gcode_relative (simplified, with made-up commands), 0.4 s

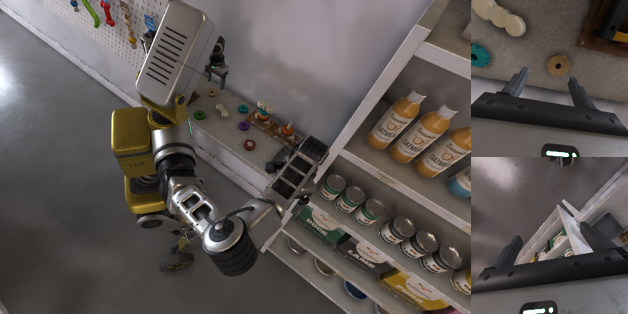R 365 -289 260, 0 0 -100, 0 100 0, 110. L 304 444 83, 0 0 -100, -60 80 0, 76. Base. Camera 53 -572 925, 23 53 -81, 96 -25 11

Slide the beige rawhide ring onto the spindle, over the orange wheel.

T2 G91 G1 X-12.7 Y15.3 Z-44.1
